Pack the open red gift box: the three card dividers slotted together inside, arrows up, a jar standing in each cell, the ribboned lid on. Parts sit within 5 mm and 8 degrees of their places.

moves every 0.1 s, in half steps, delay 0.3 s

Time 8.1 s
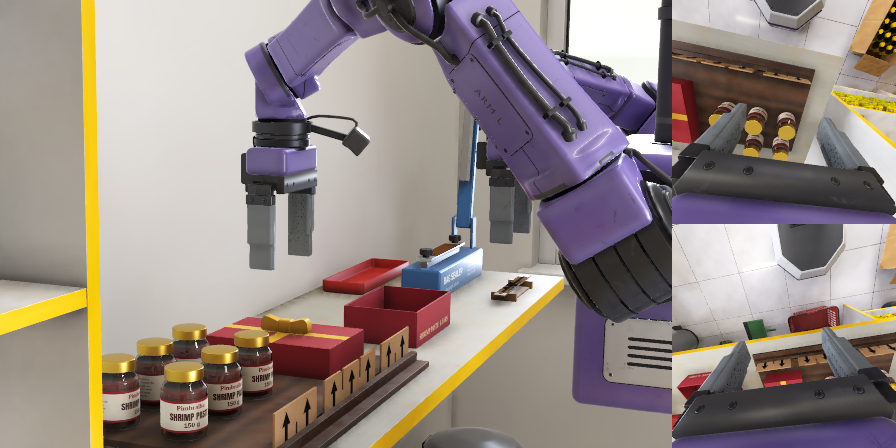C508 R557556616500600500463500407094e619518670 L484557571500600500462500407094e519482497

hold
B501500505
B504500519
L500500498 B508500537
L495502497 B511501553
R493500497 B513501563
B514501566
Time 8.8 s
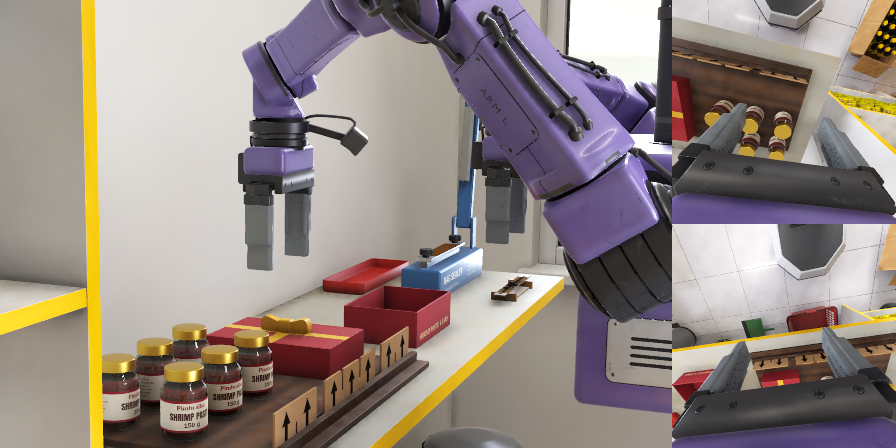C508 R550556613499600500469500405094e611518671 L480557564500600500469500405094e519482494

B514501562
B512501554
B509500540
B505500522
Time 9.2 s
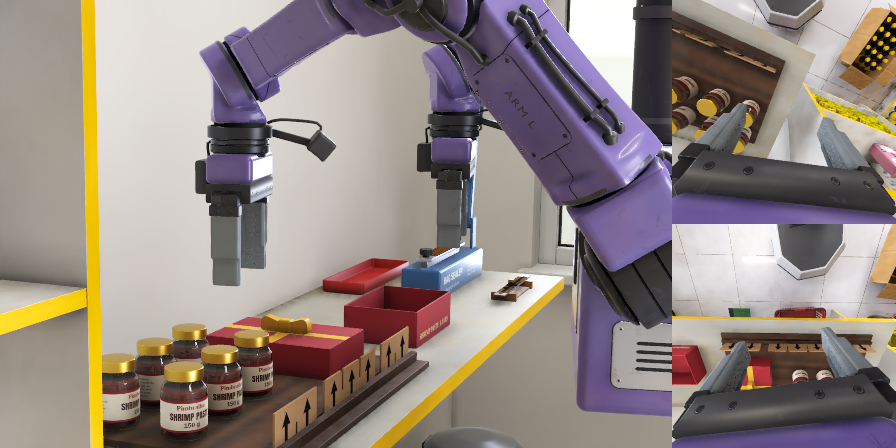C508 R531556603500600500488500401094e580518672 L471557541500600500488500401094e524482481

hold
L505498503
hold
hold
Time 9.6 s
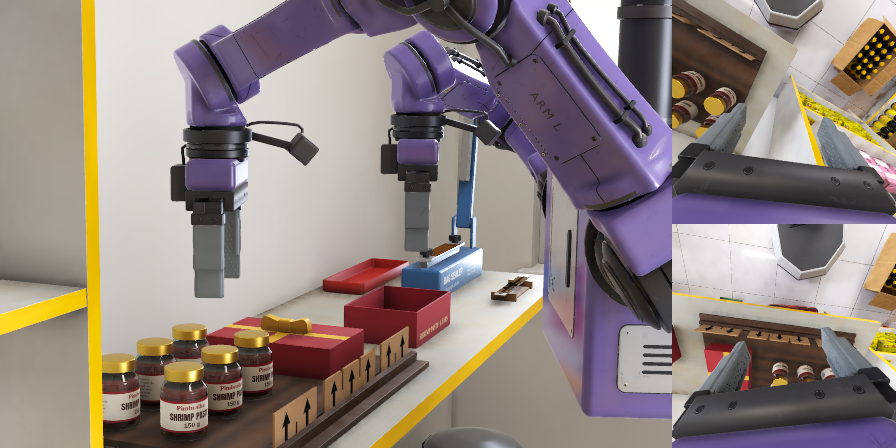C508 R525556600500600500494500400094e567518671 L469557534500600500493500400094e526482475

hold
hold
hold
R502500502
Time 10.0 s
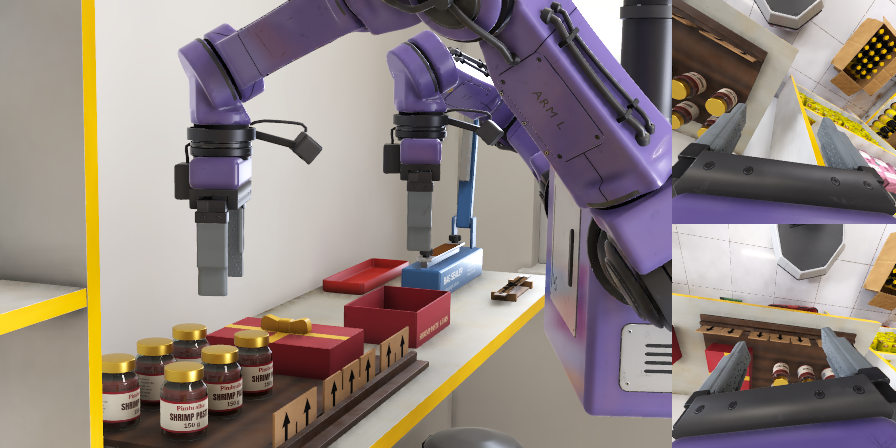C508 R525556600500600500493500400094e567518671 L470557535500600500493500400094e526482476

hold
hold
hold
R492508503500488500460 L502500490
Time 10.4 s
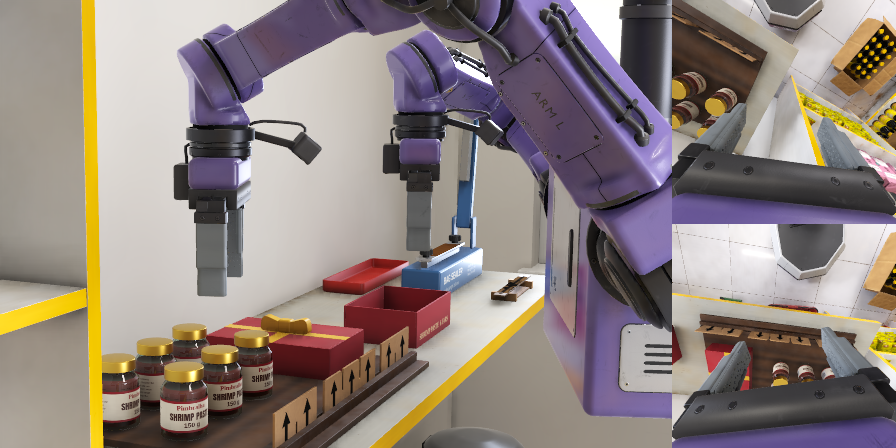C508 R526556600499600500493500400094e567518671 L470557535500600500493500400094e526482476

R485520506500474500460 L506500477
R476532512500456500460 L509500456
R468542513500442500473 L512498435
R462546516500434500500 L519500414
R462548516500430500500 L523500399e538496417
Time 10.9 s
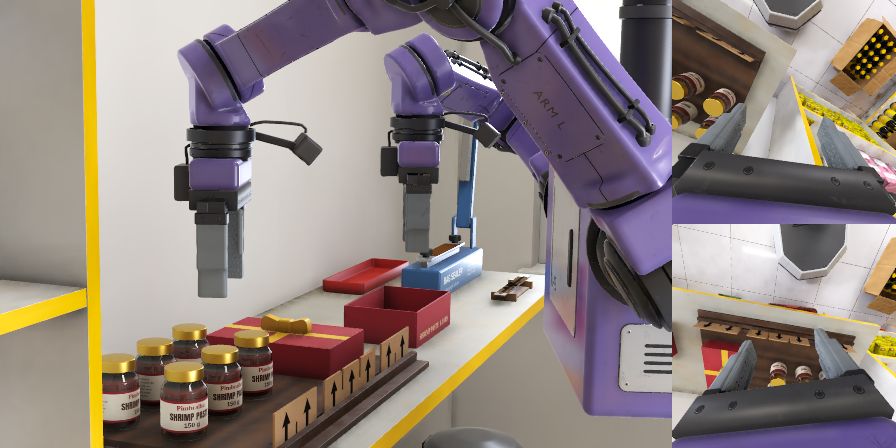C508 R523559601500600500508500400053e567520671 L471557531500600500493500400094e527481473

R462548518500430500500 L527500386e542502408
R462550518500430500500 L526498383e548508405
R460550518500430502500 L526500383e551512411
R460550518500430502500 L525500387e549518415
